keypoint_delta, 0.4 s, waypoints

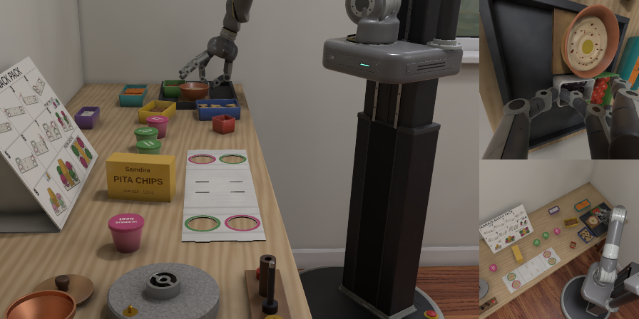R -103 461 2028, -36 93 -3, -93 -36 -7, 0, tips 0 -13 175, 30 100 175, 0 8 177, -30 103 173. Base. Camera 521, 1 35 94, 100 -2 0

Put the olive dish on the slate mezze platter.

R500504498500500500500500500t500522489i500500500m500466479r500501500
